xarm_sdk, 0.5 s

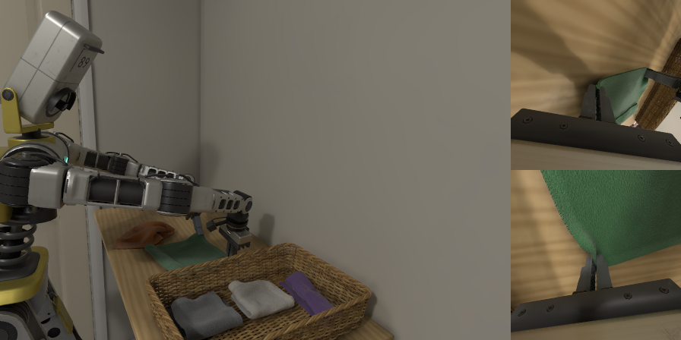R 566 -71 15, -5 21 -98, -23 95 21, 5. L 524 142 26, 5 -62 -78, 7 -78 62, 4. Base. Camera 180 -1028 532, 43 88 -21, 90 -43 4
right.set_servo_cartesian([565.6, -71.0, 15.4, 167.6, 0.2, -166.4])
right.set_gripper_position(39)
left.set_servo_cartesian([523.9, 141.9, 26.4, 141.7, 0.1, 5.0])
left.set_gripper_position(32)
base.move(0.0, 0.0, 0.0)

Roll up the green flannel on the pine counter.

right.set_servo_cartesian([552.6, -68.6, 52.8, 153.5, -2.2, -173.9])
right.set_gripper_position(0)
left.set_servo_cartesian([516.1, 145.8, 55.1, 137.3, 3.6, 13.3])
left.set_gripper_position(17)
